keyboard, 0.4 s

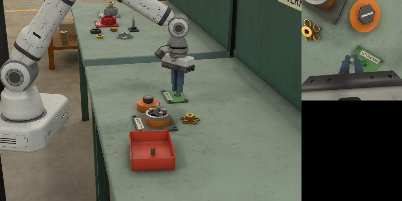R 93 621 1651, 0 100 -1, -73 0 68, 12. Camera 680, 0 37 93, 100 0 0

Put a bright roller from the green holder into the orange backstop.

> a37 r30 s80 x12
